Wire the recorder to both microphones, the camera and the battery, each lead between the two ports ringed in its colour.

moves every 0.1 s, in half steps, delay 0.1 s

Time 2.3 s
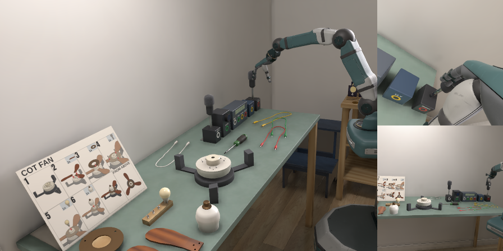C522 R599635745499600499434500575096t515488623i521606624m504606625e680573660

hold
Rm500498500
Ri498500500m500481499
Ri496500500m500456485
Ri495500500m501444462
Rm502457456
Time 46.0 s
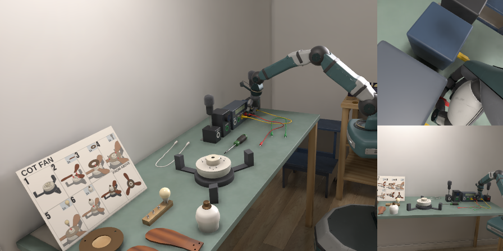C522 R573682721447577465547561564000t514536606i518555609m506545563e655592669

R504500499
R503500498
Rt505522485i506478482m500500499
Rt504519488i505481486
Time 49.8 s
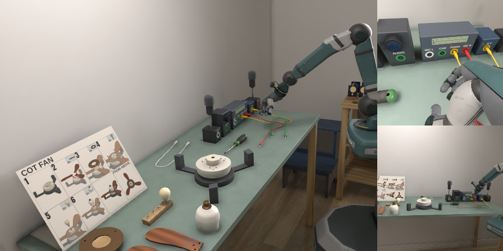C522 R586666666462583459460525588016t517526607i517569608m506544574e688566638

R496544405524456515500
R497552420518464511500
R498554438513474510500
R498546461506486505500
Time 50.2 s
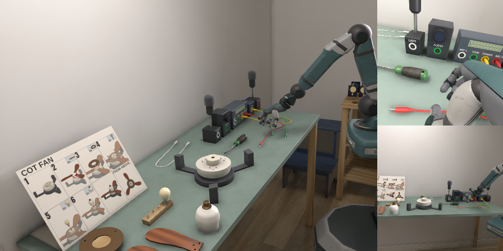C522 R586675648466587463432504573016t517526607i517569608m506544574e685566635

R498534481501494502500
R498518494
hold
hold
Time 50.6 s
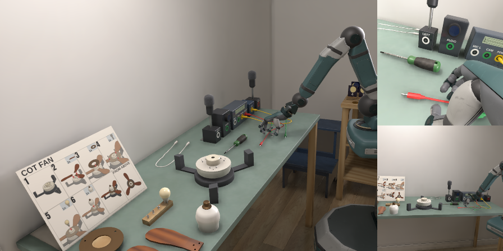C522 R585682643466587464427500568016t517526607i517569608m506544574e679568636

hold
R488500491500498500500
R477504483500496500500
R462514473500492500500
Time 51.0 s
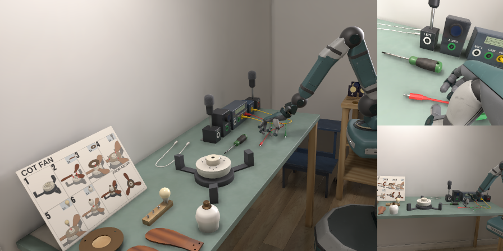C522 R584682642467587463426500568016t517526607i517569608m506544574e678568636

R456522468501492502500
R463528475500494503500
R482532486
R494528495500498500500
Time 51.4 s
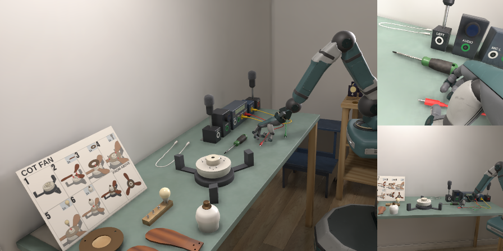C522 R576687636468587462423500564016t517526607i517569608m506544574e670572635

R499522498
R500512500500500500500
hold
hold
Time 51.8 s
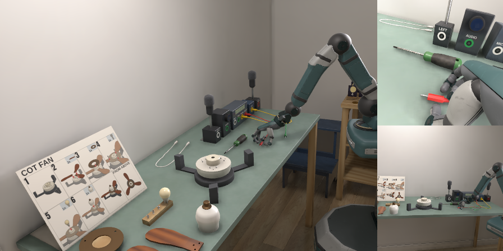C522 R576691636468587462423500564016t517526607i517569608m506544574e665574635

hold
Rt500505500i500495500
R500500500
Ri500495500
Ri500495500
Rt500501500i500495500
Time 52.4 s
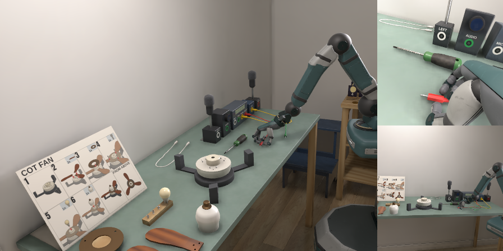C522 R576691636468587462423500564009t517530607i517565608m506544574e665574635

Rt501501500i501495500
Rt501502500i501495500
Rt500503500i501495500
Rt500504500i501495500
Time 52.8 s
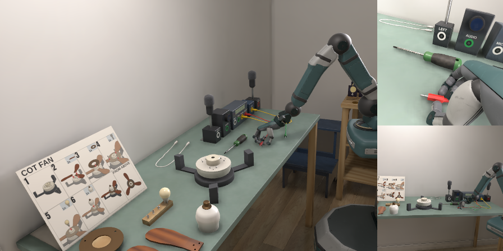C522 R576691636468587462423500564005t518531607i518559608m506544574e665574635

Rt500504500i500497500
Rt500502498i500497498
Rt501509494i502491494m500500497
Rt502514491i503486490
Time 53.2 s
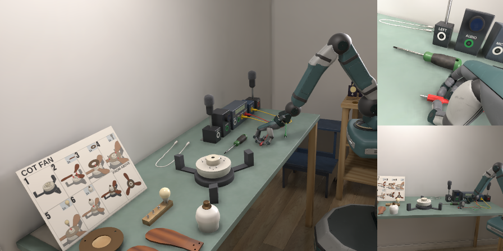C522 R576691636468587462423500564001t518534607i519556609m506544574e665574635

Rt502516491i503486490m500500497
R500498500t501517491i502484490m500500497
R500494500m500500497
R500488500t501513493i503487492m500500497
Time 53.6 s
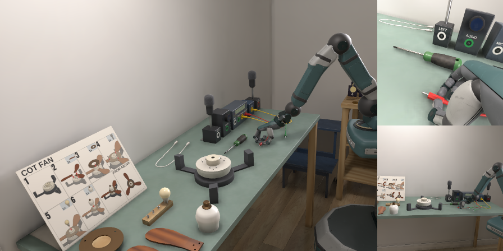C522 R576691636468587462423500564000t518535606i519555608m506544571e665574635

R500480500t500508496i502491495m500500497
R500472500t500507496i502492495m500500497
R500468500m500500497
R500466500m500500497
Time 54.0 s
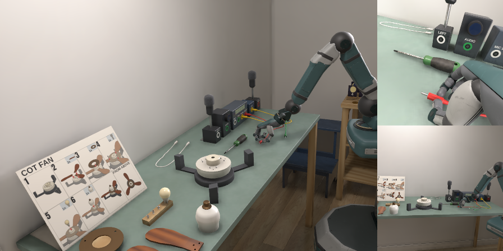C522 R576687636468587462423500564000t518534607i519555608m506544567e668572635

R500466500
R500470500
R502484499m500501498
R500494500
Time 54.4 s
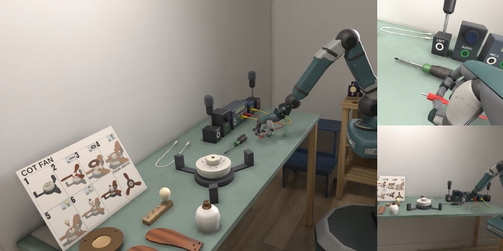C522 R576680636468587462423500564000t518534607i520555608m507544564e674570634

hold
hold
R501488502
R501472504500502500500
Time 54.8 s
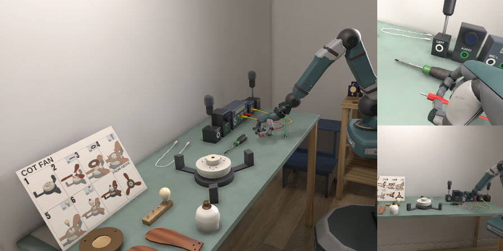C522 R576679636468587462423500564001t518534607i520555608m506545562e675570634

R506446515499506498500
R510428530496510498500
R517420550495516496500
R524424567492522493500
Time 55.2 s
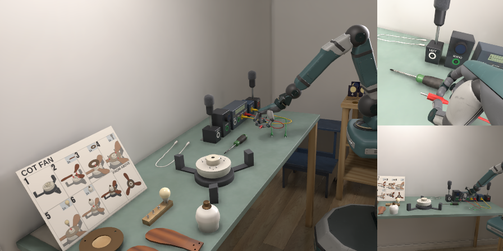C522 R577667641467586462426502568001t518534607i520555608m506545562e683567634

R530434583490530493500t501509496i501491495
R532446591487534492500t501510495i501490494
R534458597486536491500t501512493i501488492
R534466602486538491500t501514492i500487491
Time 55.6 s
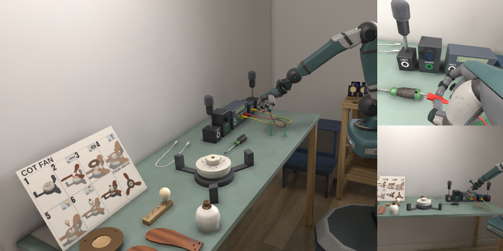C522 R584654657463585462443512581001t518534607i522555608m506545562e695564634

R536476603486540491500t502516491i500485490
R537484605484540492500t502517490i502484489
R538492607484540492500
R538498609484542492500
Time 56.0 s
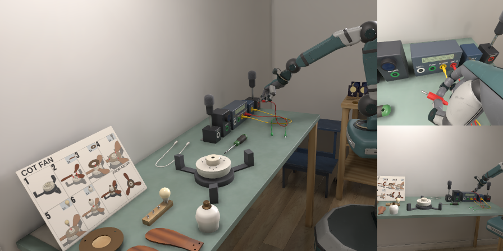C522 R591649678457583464470525592000t518535606i519555608m506545562e698564635

R538504609484542495500
R539510608484542495500
R538516607484540495500
R537522608485540494500
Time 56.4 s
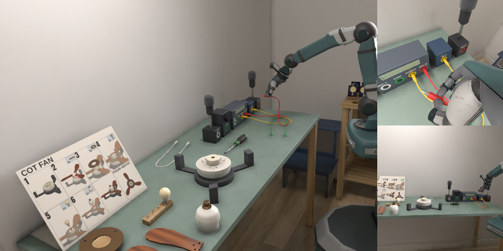C522 R598649700450580468499537593000t518535606i519555608m506545562e694565639

R535530606485538494500
R536534603485538496500
R534540602488536497500
R533546600488534497500
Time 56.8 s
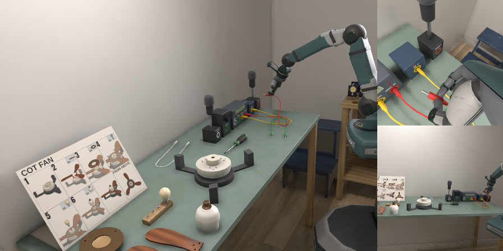C522 R604655721444579473526547584000t518535606i519555608m506545562e687568649

R529552598488532497500
R527558595489530498500
R520564590492526499500
R514570582492522499500
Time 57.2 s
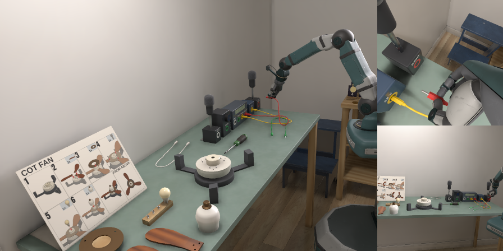C522 R610667741440578479545553572000t518535606i519555608m506545562e680574663

R507566565494516499500
R501558547497510500500
R496542528
R496530515t502513493i503487491
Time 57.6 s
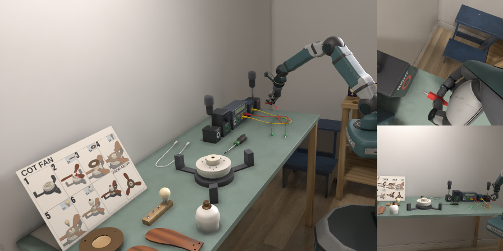C522 R610680754439577482552556565000t518535606i519555608m506545562e675583676

R498514507t501508496i501491494
Rt501507497i502492495
R500500500
hold
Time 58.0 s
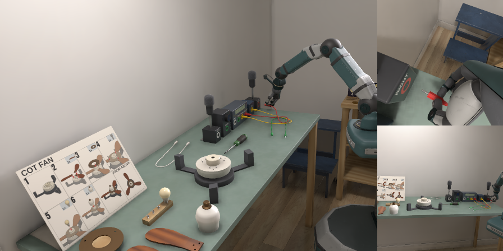C522 R610683755439577483552556565000t519535606i519555608m507545562e673586678

hold
hold
R492500503
R483502508500498500500
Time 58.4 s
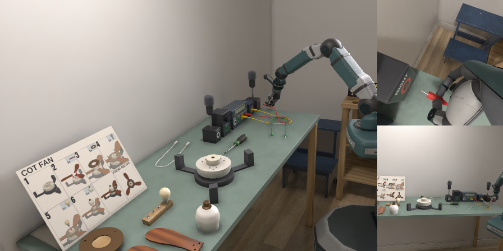C522 R609683755439577483552556565001t519534607i520555608m507545562e673586678

R475502514
R474500515500498500500
R478500511
R486500508
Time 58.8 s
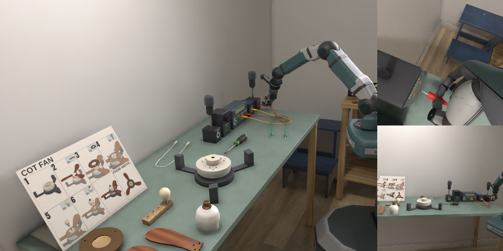C522 R605683758439577482551556565001t519534607i520555608m507545562e671589680

hold
R498500501
R497498502
R496496505
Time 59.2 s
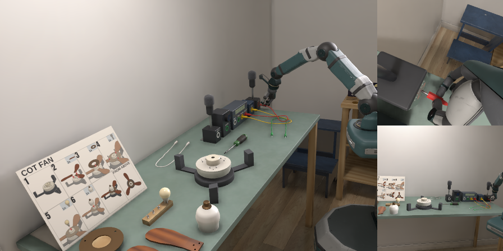C522 R603683759439577482551556565001t519534607i520555608m507545562e670590681

R496496505t501508496i501491494
R495496506t501510495i501489493
Rt502512494i501488492
Rt502513493i500486490
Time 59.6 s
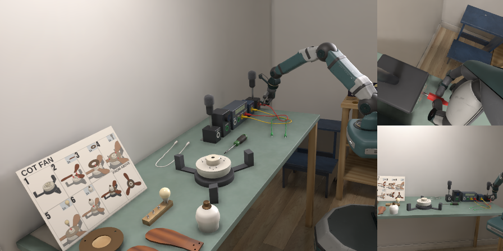C522 R603682760439577482551556565001t518534607i520555608m507545562e669591682

Rt503515492i503485490
Rt503517490i504484488
hold
R497500502t503521487i504480485m500500501
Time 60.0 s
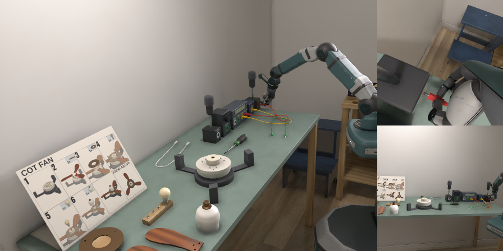C522 R603682760439577482551556565001t518534607i519555608m507545562e669591682

R496500505t504524484i506478482
R493500510
R491500512t504526483i506476481
R492498509
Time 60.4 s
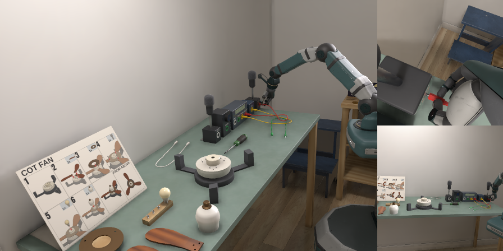C522 R602682761439577482551556566000t518535607i519555608m506545563e669592682

R493498508
R495500506
Ri506476479
hold
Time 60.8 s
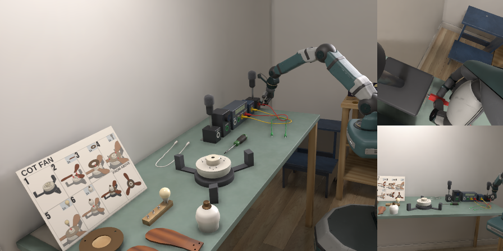C522 R601682761439577482551556565000t516535607i518555610m506545563e668593683

R496500505500498500500
R494500505
R492498506
R490498507
R487498510
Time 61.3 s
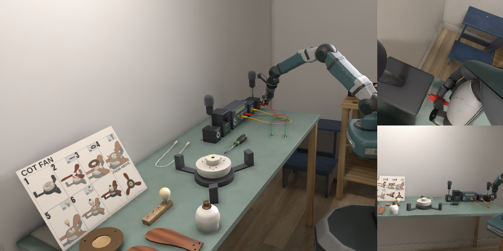C522 R601682761440577481551556566000t516535607i518555610m506545563e668593683

R486498511
R486496508
R488496507
R488494507501498502500
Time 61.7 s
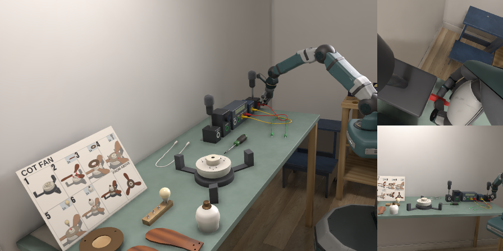C522 R600682762440577481551556566000t516536607i518555610m506545563e668594684

hold
R488494507
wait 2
R495498504501500502500
R503500500
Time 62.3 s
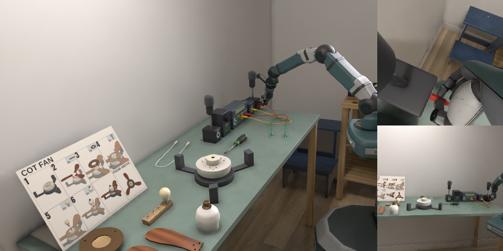C522 R600682762440577481550556566000t515536607i518556610m506545563e667594684

R504500499
R506500498
hold
Rt503521485i505479483m500500499
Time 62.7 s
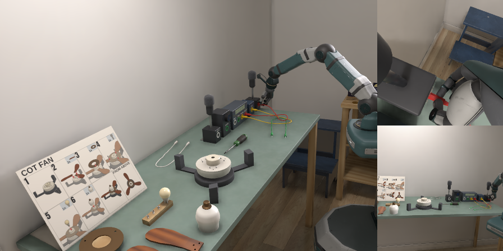C522 R600682761439577481550555566000t517536607i519555610m506545563e668593683

Rt503520486i505480484
R503500500t503523484i505478482
Rt504524483i506477481
R498500501t503522484i505479482
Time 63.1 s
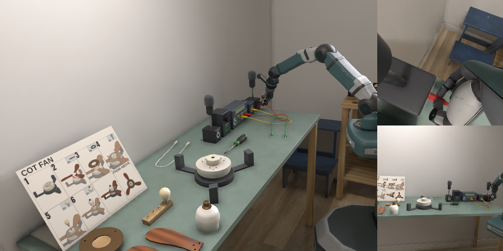C522 R601682761439577481550555566000t517536607i519555610m507545562e668593683

R497500502t502517489i504483488
Rt501506497i501494497
R501498502500502500500t500499500i500501500
R510490503t501497500i500503500
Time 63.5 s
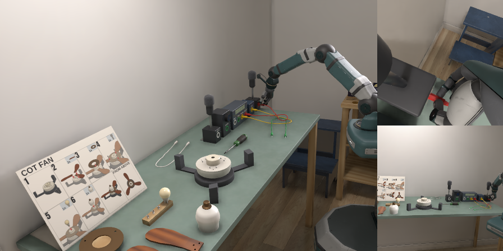C522 R600682762439577481550555566000t516535607i518555610m507545562e668593683

R518482501500502500500t501499500i500501500
R530470497500504500500t501498500i500502500
R541458491500506500500t500489501i499513499m500499505
R549448478t500491500i499512498m500498507
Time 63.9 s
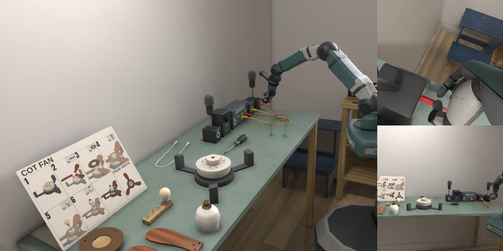C522 R605677761439577483552556565003t517533607i518557610m507545562e670590682

R547444467500504500500m500498508
R534454469t500499499m500500506
R520470477m500501505
R507486490
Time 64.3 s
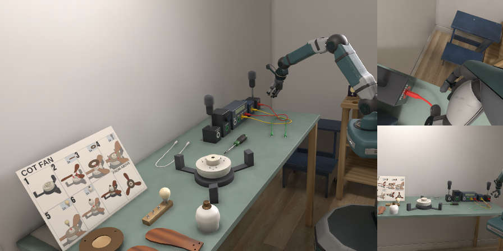C522 R614667755438577485553555564016t517525607i517569608m507543571e678581674

R502496496m500500502
hold
hold
R500488497
R498476491500496500500
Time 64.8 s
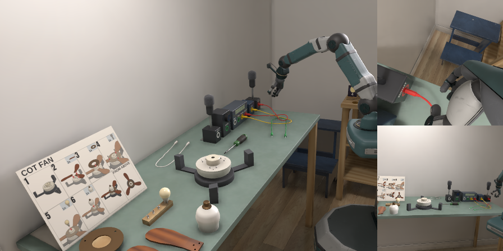C522 R614666755438577484553555564016t517525607i517569608m507543574e679579672

R495466471503486498500
R491466449508476497500
R488474424512464499500
R487484410515456496500
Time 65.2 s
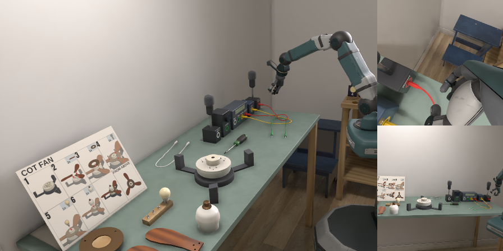C522 R613660748441578481548553570016t517525607i517569608m507543574e681576667

R484494402516450495500
R482500403519448496500
R482506403519448496500
R482508403519446496500
